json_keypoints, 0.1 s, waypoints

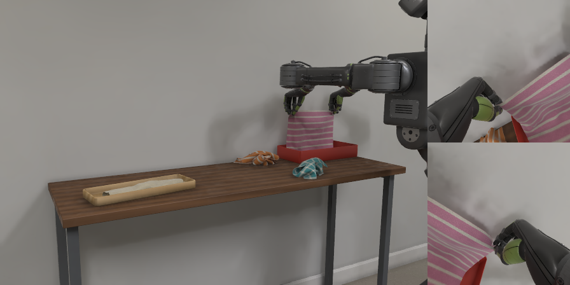R 646 -165 213, 24 0 -97, 97 -1 24, 0, tips 15 46 121, 21 56 125, 5 52 123, -13 52 122, -28 53 109. L 643 89 222, 24 0 -97, -97 -2 -24, 0, tips 8 -41 124, 18 -46 124, 5 -53 128, -13 -47 122, -28 -49 110. Base. Camera -851 1285 376, 88 -45 -16, -46 -89 0
{"right": {"points": [617.9, -165.2, 329.4, 636.7, -165.4, 210.5, 656.1, -165.5, 215.2], "thumb": [15.1, 46.1, 121.2], "index": [20.6, 56.4, 125.0], "middle": [4.6, 52.0, 123.3], "ring": [-12.5, 51.6, 122.1], "little": [-27.9, 52.9, 109.3]}, "left": {"points": [614.9, 88.4, 338.5, 633.7, 88.5, 219.6, 653.1, 88.8, 224.3], "thumb": [7.6, -41.4, 123.5], "index": [17.8, -46.0, 123.9], "middle": [4.7, -52.6, 127.7], "ring": [-12.5, -47.0, 122.0], "little": [-27.9, -49.3, 109.6]}, "base": [0.0, 0.0, 0.000]}

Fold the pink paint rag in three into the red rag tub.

{"right": {"points": [628.5, -165.9, 318.8, 647.1, -165.7, 199.9, 666.5, -165.8, 204.6], "thumb": [17.1, 59.0, 115.3], "index": [20.0, 45.2, 120.7], "middle": [4.7, 50.3, 122.5], "little": [-27.6, 54.4, 109.3]}, "left": {"points": [624.1, 88.6, 327.4, 644.3, 88.8, 208.7, 663.7, 89.1, 213.7], "thumb": [17.4, -65.4, 113.6], "index": [19.7, -35.5, 119.4], "middle": [4.6, -41.9, 122.1], "ring": [-12.5, -47.0, 122.1], "little": [-27.8, -49.3, 109.6]}, "base": [-0.3, 0.3, 0.000]}
